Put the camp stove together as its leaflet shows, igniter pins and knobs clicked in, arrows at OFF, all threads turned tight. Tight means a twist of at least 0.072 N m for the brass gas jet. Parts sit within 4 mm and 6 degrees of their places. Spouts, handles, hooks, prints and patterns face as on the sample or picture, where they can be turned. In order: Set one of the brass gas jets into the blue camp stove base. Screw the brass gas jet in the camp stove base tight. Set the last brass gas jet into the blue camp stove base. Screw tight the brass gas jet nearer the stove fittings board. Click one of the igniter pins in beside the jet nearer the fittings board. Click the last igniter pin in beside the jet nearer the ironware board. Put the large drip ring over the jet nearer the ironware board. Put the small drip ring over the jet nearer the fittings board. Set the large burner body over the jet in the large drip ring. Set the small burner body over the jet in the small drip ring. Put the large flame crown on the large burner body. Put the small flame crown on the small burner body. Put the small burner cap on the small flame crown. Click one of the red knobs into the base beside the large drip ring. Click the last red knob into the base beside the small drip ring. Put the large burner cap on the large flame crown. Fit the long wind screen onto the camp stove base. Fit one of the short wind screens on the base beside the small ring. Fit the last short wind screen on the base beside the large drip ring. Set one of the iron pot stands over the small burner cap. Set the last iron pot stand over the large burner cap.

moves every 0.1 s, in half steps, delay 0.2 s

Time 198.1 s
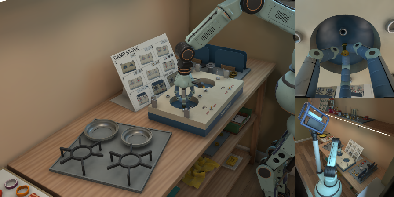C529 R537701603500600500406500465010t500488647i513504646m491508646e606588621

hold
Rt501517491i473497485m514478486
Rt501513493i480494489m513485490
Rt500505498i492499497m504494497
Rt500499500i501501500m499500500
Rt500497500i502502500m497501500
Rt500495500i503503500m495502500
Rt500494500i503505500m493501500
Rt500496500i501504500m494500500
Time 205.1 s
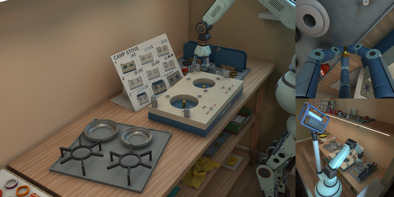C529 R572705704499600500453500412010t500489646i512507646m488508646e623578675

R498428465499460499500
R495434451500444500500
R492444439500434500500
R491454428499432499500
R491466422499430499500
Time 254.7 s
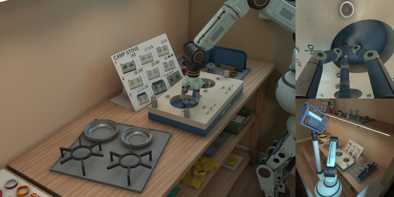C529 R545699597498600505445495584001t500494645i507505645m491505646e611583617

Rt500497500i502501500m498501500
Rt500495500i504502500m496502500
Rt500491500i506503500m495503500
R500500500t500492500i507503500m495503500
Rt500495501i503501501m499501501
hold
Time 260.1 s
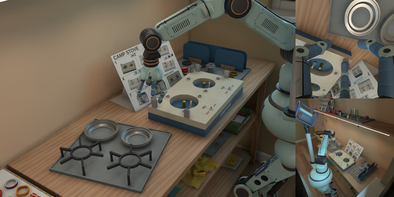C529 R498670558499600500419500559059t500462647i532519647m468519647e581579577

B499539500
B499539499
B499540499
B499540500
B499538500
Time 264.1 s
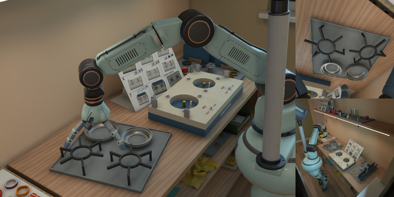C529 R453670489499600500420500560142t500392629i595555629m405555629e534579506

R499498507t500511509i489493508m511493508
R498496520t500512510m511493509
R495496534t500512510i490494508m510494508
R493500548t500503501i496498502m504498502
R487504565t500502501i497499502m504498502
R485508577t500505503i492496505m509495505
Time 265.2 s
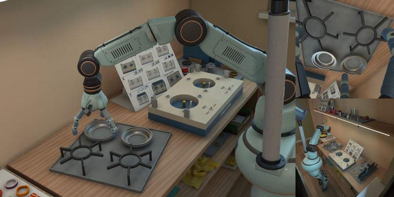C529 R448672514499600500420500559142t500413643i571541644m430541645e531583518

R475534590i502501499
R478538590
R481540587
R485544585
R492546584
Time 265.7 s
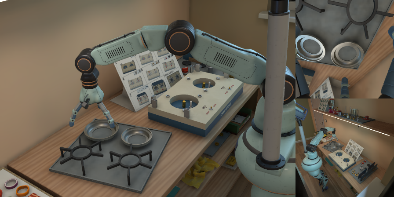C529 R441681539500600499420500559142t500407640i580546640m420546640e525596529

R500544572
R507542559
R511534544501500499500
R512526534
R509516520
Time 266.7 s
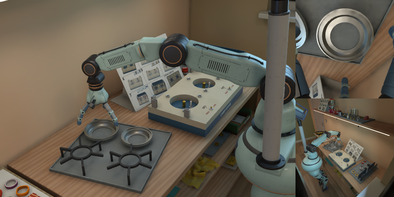C529 R442697566500600500420500560142t500407640i580546640m420546640e522611543

R497526500
R499540501501500501500
R500546500
R500544500
R500534500t500505504i496498503m503498503
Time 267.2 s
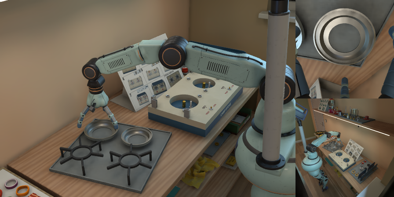C529 R441702566500600500420500560142t500407640i580546640m420546640e522614543

R500524500
R500512500t500505503i496498503m504498503
R500506500t500504502i495497503m505497503
R500502500t500504502i495497503m505497503
Rm504497503
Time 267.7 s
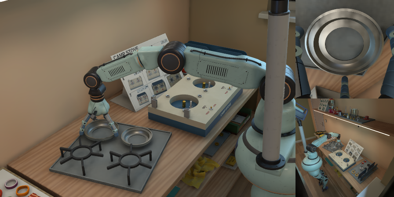C529 R442710566500600501420499560142t500412643i577544643m423545642e521618543

Rt500502501i497498502m504498502
Rt500502501i497498501m504498501
Rt500499499i501500500m501500500
Rt500503501i495497502m506496503
Rt500508503i488494505m512493505
R500498500t500512504i483491506m517490506
R500490500i485492505
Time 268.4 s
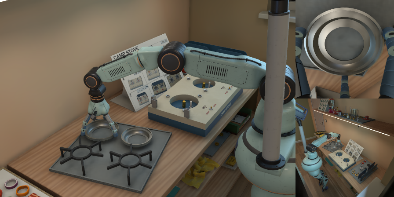C529 R442711566500600501420499560142t500415645i573541646m428542645e521619543

R500478500
R506460503
R513444504
R529436511
R547432517
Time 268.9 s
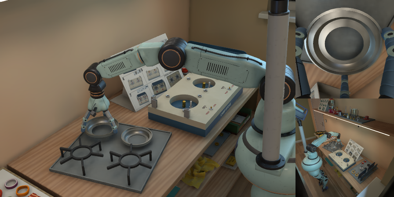C529 R442704566500600501420499560142t500417646i571541646m429541646e521615543

R563436524
R576442528499502499500
R581450531
R586456532
R588462532
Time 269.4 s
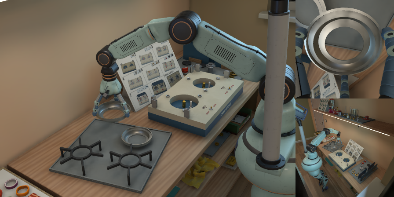C529 R456689571499600500420499560142t500417646i571541646m429541646e531591545

R588466535500502500500
R588466535
R587466534
R591472535500502497500
R594482535
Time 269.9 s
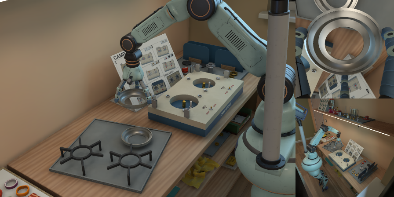C529 R480679581498600500421499561142t500417646i571541646m429541646e548571548

R593492536
R591498535
R594504535
R593506536500502500500
R591510535
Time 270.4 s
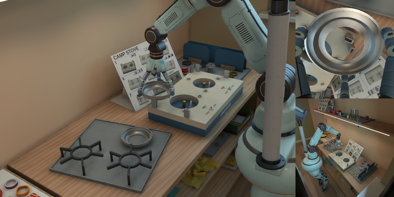C529 R508675592499600500421499561142t500417646i571541646m429541646e563560549

R588516532500502497500
R577522530m516492505
R564526526
R544528517
R527528509
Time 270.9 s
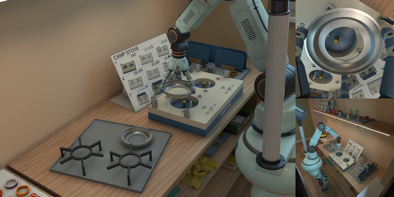C529 R530679600499600500422499562142t500417646i571541646m429541646e573556553

R513520504
R506512503
hold
hold
hold
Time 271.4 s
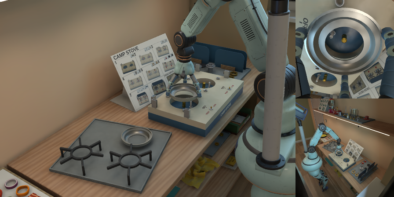C529 R537685603500600500422500563142t500417646i571541646m429541646e573558556

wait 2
R500516500
R500532500501500501500
R500538500
R500532500
R501528499
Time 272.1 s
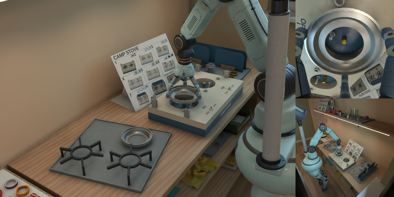C529 R537689603499600500422499563142t500417646i571541646m429541646e572560558

R501522499
R500516500
R500512500
hold
hold
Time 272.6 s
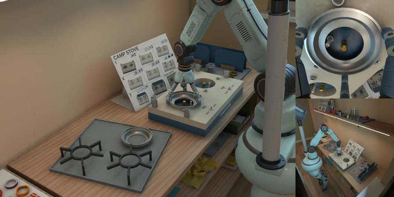C529 R537696603499600501422499563142t500417646i571541646m429541646e569563562

hold
R500500500
Rt500507502i489494504m512494504
Rt500502501i496498502m504498502
Rt500499500i501501500m499501500
Rt500497499i503502499m497502499
Rt500495497i504502497m496502497
Rt500493495i506504495m494503495
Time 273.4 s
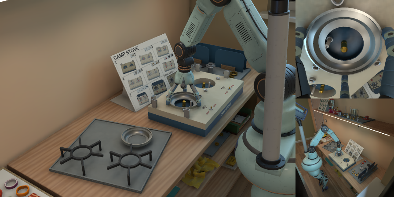C529 R537697603499600501422499563142t500416645i572541646m428542646e569564562

Rt500495497i505503496m495503496
Rt500498499i503502498m497502498
hold
hold
hold
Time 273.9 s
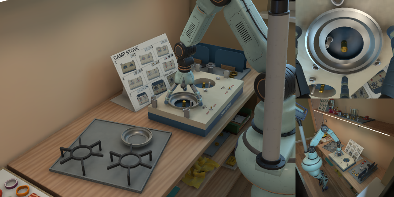C529 R537697603499600501422499563142t500409641i579545642m422546641e569563562

hold
R500498500
R500490500
R499478499t500508505i495497504m504497503
R488468489500494500500
R477460478500484500500i494497504m504497503
R462460464500466500500m504498503
R448460453500448500500t500500499i494497502m503498501
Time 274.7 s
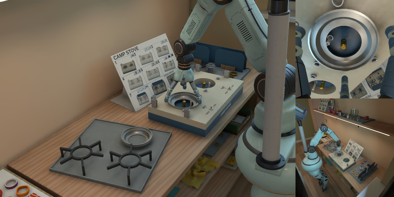C529 R536694603499600501422499562142t500413644i577544643m423544643e570561559

R439466445500438500500t500505501i489494504m508495504
R432474438499432499500t500500499i497498501m503498501
R429486435499430499500t500499500i503502499m499501500
R428496434500428500500
R428506434500428500500
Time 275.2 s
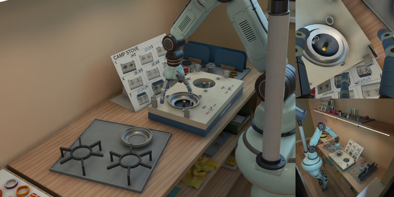C529 R522683589499600501401499517141t500420647i566538648m431539647e568557549

R429516435500430500500
R431524436499432501500
R432528438497432500500
R432532441499430501500
R435534441499432501500
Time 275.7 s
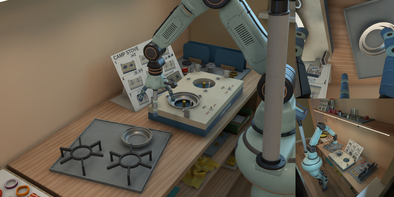C529 R502685570500600501413500451142t500417646i571541647m428541646e558561543

R444532446500442500500
R452530454500454500500
R463522467499472501500
R473516477499488501500
R484510485
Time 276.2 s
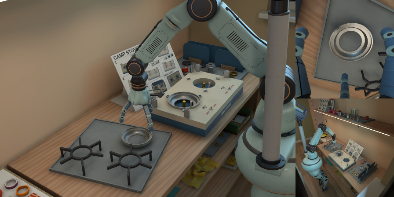C529 R486694555501600500454501411142t500417646i571541647m428541646e545570538

R491506492
hold
hold
hold
R500500500500498500500
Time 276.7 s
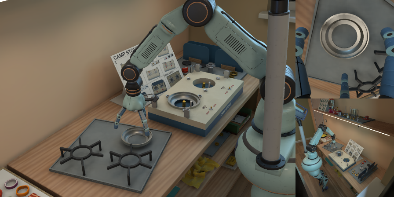C529 R481696551500600500459500409142t500417646i571541647m428541646e542573537

R500502500
R501514501
R501528501
R501540501
R500546500
R500542500
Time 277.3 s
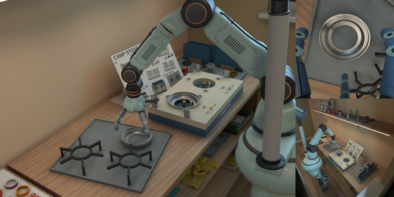C529 R482699551500600500460500408142t500417646i571541647m428541646e541574537

R500536500501500501500t500506500i496497500m505497500
R501524499
R501514499t500505500i496498500m505497500
Rt500504500i496498500m504498500
Ri496498500m505497500
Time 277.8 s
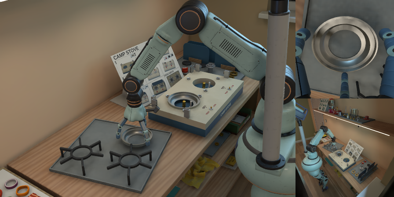C529 R482710551500600500460500408140t500422647i568539647m432539647e536580538

Rt500503500m505497500
Rt500503500i497498499m501500500
Rt500499500i499500500m501499500
Rt500503502i494497502m508495502
Rt500508502i488493503m515491503
Rt500513503i484491503m517490503
R500498500t500512502
R500488500
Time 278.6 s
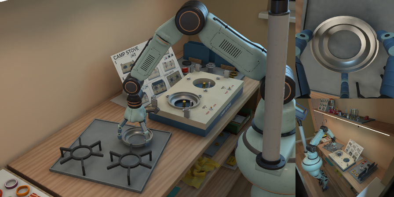C529 R482710551500600500460500408128t500426647i562535647m438535647e536580538

R501476501
R504460504
R510446513m516490502
R520434525
R533428537
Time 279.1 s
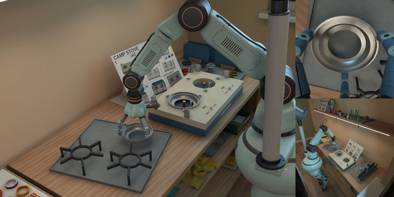C529 R482704552500600500460500408127t500427647i562535647m439536647e538577538

R543428547
R551434557
R556440562
R559448565
R562456568
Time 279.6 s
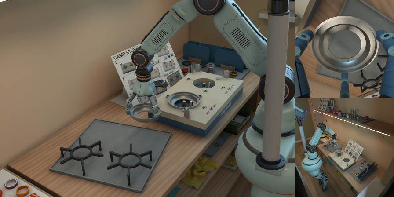C529 R493685564499600500460500408127t500427647i562535647m439536647e552564540

R564464572501498499500
R567472575501496499500
R567480575500494497500
R567486578501494499500
R567492578500492500500
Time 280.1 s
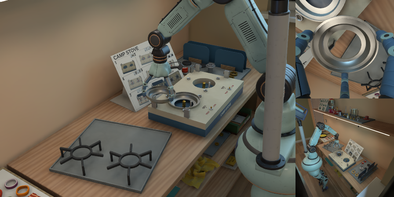C529 R511675584499600500462500408127t500427647i562535647m439536647e565557545

R568498576500492500500
R569502575501494499500
R567504575501494499500
R567508575501492499500m515489503
R568512576501492499500
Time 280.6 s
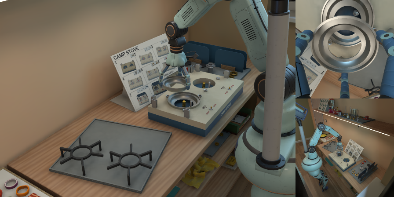C529 R528674603499600500468500405127t500427647i562535647m439536647e573556553

R570514578501492499500
R568514576501494499500
R567516575501494499500
R567518575500492500500
R564520572501492501500
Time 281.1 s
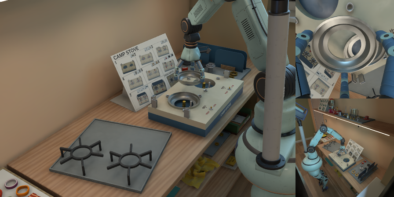C529 R548678627500600500475500403127t500427647i561535647m438535647e578560564

R559520565503494500500
R549518556
R539514543501498499500
R529512531
R517508519
